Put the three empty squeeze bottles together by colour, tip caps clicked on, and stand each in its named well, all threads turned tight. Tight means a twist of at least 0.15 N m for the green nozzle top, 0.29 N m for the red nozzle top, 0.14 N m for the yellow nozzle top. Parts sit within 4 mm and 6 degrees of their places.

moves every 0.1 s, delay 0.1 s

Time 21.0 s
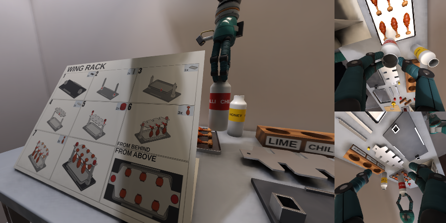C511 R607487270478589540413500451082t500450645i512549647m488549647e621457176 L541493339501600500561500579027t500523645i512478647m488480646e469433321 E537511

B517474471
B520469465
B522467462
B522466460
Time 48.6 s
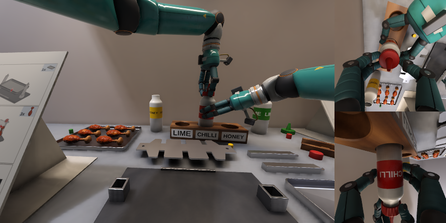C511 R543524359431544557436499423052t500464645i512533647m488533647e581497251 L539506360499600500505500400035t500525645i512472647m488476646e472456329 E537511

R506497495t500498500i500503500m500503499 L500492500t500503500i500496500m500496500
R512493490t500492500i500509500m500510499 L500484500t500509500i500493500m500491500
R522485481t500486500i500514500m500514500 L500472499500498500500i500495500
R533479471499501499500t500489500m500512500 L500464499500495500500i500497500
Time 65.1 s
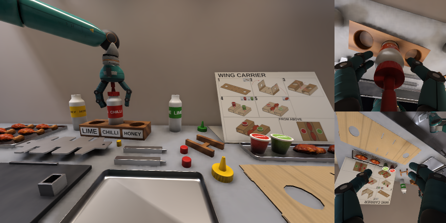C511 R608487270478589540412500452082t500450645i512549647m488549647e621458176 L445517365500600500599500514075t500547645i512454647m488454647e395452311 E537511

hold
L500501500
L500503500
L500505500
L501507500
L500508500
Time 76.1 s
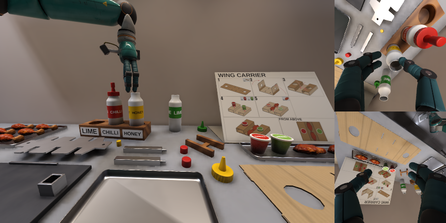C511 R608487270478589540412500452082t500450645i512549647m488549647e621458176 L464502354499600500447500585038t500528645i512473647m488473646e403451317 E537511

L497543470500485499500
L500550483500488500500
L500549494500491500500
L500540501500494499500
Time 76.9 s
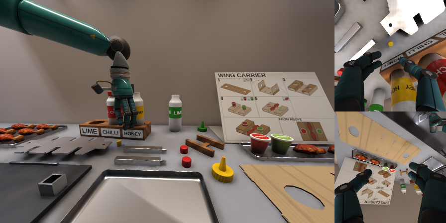C511 R608487270478589540412500452082t500450645i512549647m488549647e621458176 L462532344500600500427500569039t500529645i512473647m488473646e397454314 E537511

L500503501
hold
hold
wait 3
L496503496t500492500i500509500m500508500
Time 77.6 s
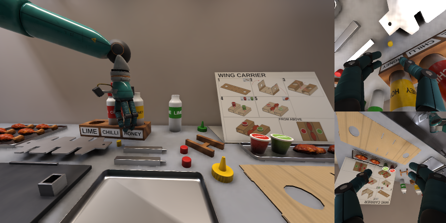C511 R608487270478589540412500452082t500450645i512549647m488549647e621458176 L462533344500600500427500569039t500529645i512473647m488473646e397455314 E537511

L491509492t500488500i500512500m500512500
L489518490t500488500i500513500m500512500
L491524491t500491500i500508500
L495523494t500497499i500504499m500503499
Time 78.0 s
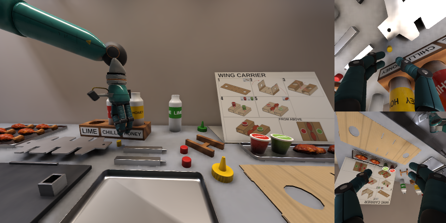C511 R608487270478589540412500452082t500450645i512549647m488549647e621458176 L459537342500600500427500569019t500519645i512482647m488482647e395455313 E537511

L498518498t500497500i500504500m500503500
L500511500t500498499i500502499
L500506501t500497499i500503499m500502499
Lt500500501i500501500m500501500
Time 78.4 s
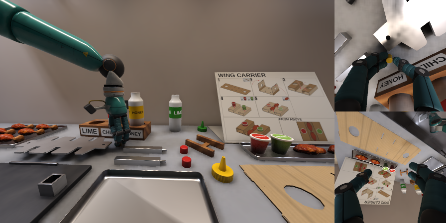C511 R608488270478589540412500452082t500450645i512549647m488549647e621458176 L458545340500600500427500569010t500514645i512488647m488487646e395456313 E537511

Lt500498500i500502500m500501500
Lm500501500
Li500503499m500502499
Lt500498499
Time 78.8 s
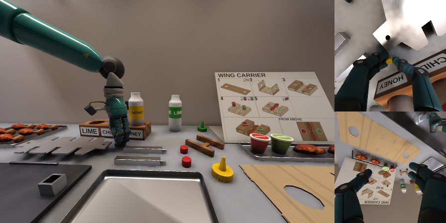C511 R608487270478589540412500452082t500450645i512549647m488549647e621458176 L458546340500600500427500569007t500513645i512489646m488488646e395457314 E537511

hold
Lm500501500
hold
hold
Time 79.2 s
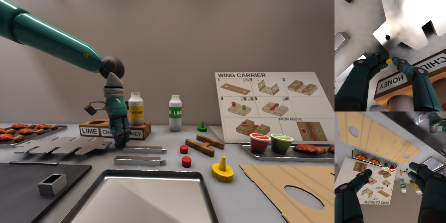C511 R608487270478589540412500452082t500450645i512549647m488549647e621458176 L458546340500600500427500569007t500513645i512490646m488488646e395457313 E537511

L500493500m500502500
L501485499
L505479498500501500500
L512477495500503501500
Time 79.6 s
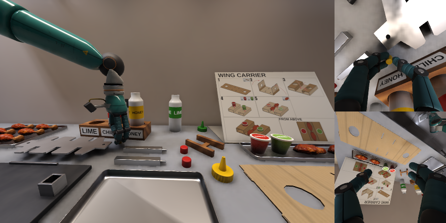C511 R608487270478589540412500452082t500450645i512549647m488549647e621458176 L458542340500600500427500569006t500513645i512490646m488488646e395456313 E537511

L528481490500505501500e516498512
L542488485500506500500
L551491482500507500500
L555492479500508500500
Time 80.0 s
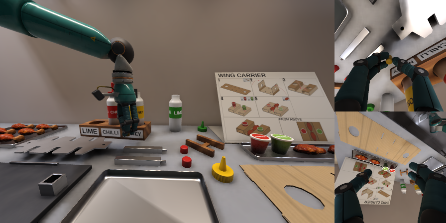C511 R608487270478589540412500452082t500450645i512549647m488549647e621458176 L469535336500600500432500573006t500513645i512490646m488488646e401455317 E537511

L556492479500507500500
L556493478499507500500e552504523
L556494478499507500500e556502519
L556495478500506500500
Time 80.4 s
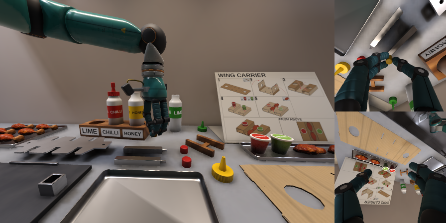C511 R608487270479589540412500452082t500450645i512549647m488549647e621458176 L493531327499600500440500580006t500513645i512490646m488488646e421458328 E537511

L556497477500505500500
L555496477500505499500
L550498478500504499500
L544499480500503500500
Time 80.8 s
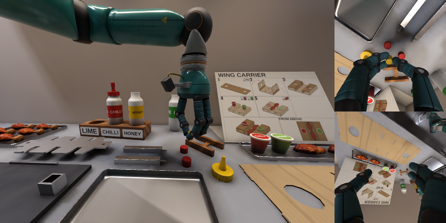C511 R608487270479589540412500452082t500450645i512549647m488549647e621458176 L518529318499600500447500585006t500513645i512490646m488488646e446460333 E537511

L535501483
L525502487500501499500e526500495
L516502492500501499500
L510500495
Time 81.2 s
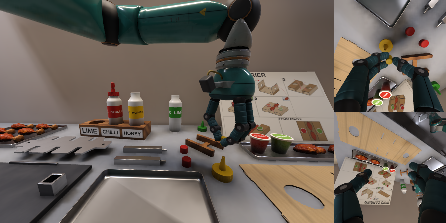C511 R608488270478589540412500452082t500450645i512549647m488549647e621458176 L533530311499600500450500587006t500513645i512490646m488488646e463461332 E537511

L505502497
L503500499
hold
hold
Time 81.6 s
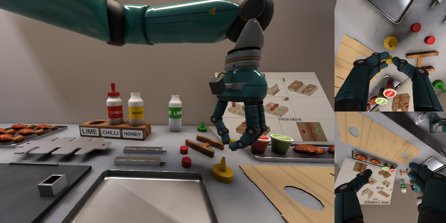C511 R608488270478589540412500452082t500450645i512549647m488549647e621458176 L536531309499600500450500587006t500513645i512490646m488488646e466462331 E537511

hold
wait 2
L493502497
L487504495
L486508495
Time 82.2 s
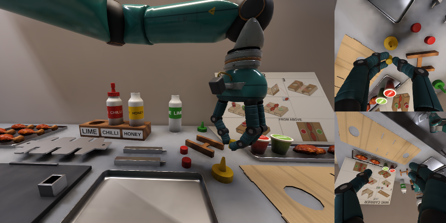C511 R608488270478589540412500452082t500450645i512549647m488549647e621458176 L535531309500600500450500587006t500513645i512490646m488488646e465462331 E537511

L488511495
L493513497
L498512499
L500509500i500501500m500503499
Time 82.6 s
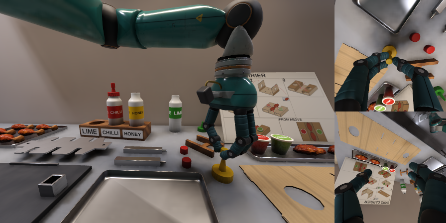C511 R608488270478589540412500452082t500450645i512549647m488549647e621458176 L530535307500600500450500587006t500513645i512490646m488488646e462463332 E537511

L500505500
L500502500
hold
hold
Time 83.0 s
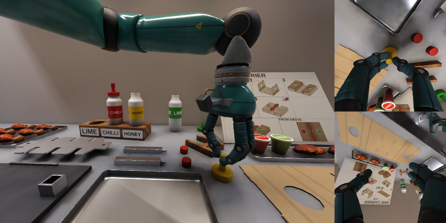C511 R608488270478589540412500452082t500450645i512549647m488549647e621458176 L530537307500600500450500587006t500513645i512490646m488489646e462465332 E537511

L500501500t500499500m500501500
L500501500501500499500t500499500i500499500m500499500
L500502500t500502500i500498500m500498500
Lt500503500i500497500m500497500
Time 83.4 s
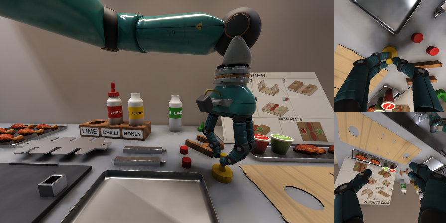C511 R608488270478589540412500452082t500450645i512549647m488549647e621458176 L530538307500600500450500587007t500513645i512490646m488489646e462465333 E537511

L500502500t500504500i500496500m500496500
Lt500508500i500491500m500492500
L500501500t500516500i500483500m500484500
L500502500t500518500i500480500m500481500
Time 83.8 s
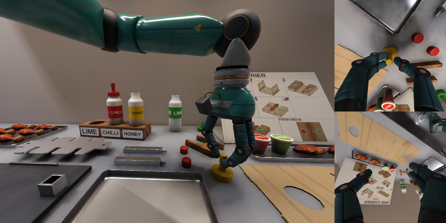C511 R608488270478589540412500452082t500450645i512549647m488549647e621458176 L530538307500600501450500587016t500517645i512485646m488484646e462465333 E537511

L501504500t500514500
L501505500
L501507500
L500508500
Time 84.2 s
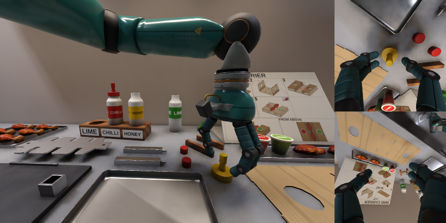C511 R608488270478589540412500452082t500450645i512549647m488549647e621458176 L531540307500600501450500587051t500535645i512466646m488467647e463466333 E537511

L500508500
L500508499
L501509499
L501508500
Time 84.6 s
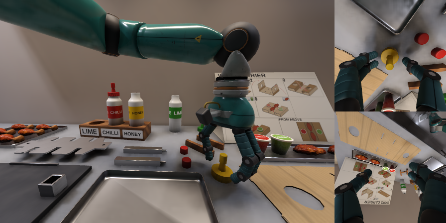C511 R608488270478589540412500452082t500450645i512549647m488549647e621458176 L531543307501600501450500587053t500536645i512465646m488465646e463468333 E537511

L500505500
L500503500
hold
hold
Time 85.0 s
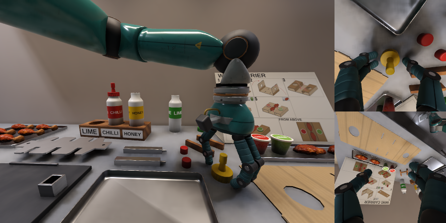C511 R608488270478589540412500452082t500450645i512549647m488549647e621458176 L531546306500600501450500587053t500536645i512465646m488465646e464470333 E537511

hold
L500501500t500495500i500505500m500505500
L499501500
L499501500t500495500m500505500
R499500501 Lt500495500i500505500m500505500
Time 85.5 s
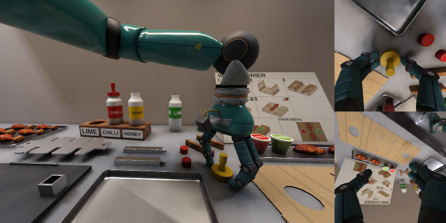C511 R608488270478589540412500452082t500450645i512549647m488549647e621458176 L531546306501600501450500587046t500532645i512469646m488469647e463470333 E537511

R494502504 Lt500495500i500505500m500505500
R486504509501499501500 Lt500495500i500505500m500505500
R474506517 Lt500495500i500505500m500505500
R462509524502498502500 L500499500t500499500i500501500m500501500
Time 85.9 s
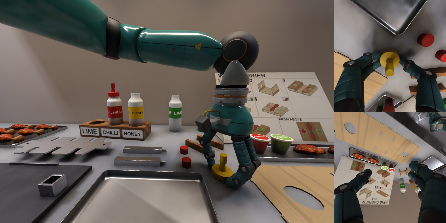C511 R604489273477589540412500452082t500450645i512549647m488549647e621458178 L531546306500600501450500587037t500528646i512473647m488473647e463470333 E537511

R454511530503497503500 L500492500t500493498i500505499m500505499
R451512532504496504500 L499483498500498500500t500487495i500509497m500509497
R449512533505495505500 L491472491500495500500t500483494i500512496m500512496
R449513532505495506500 L481465483500491500500i500512497e487475500
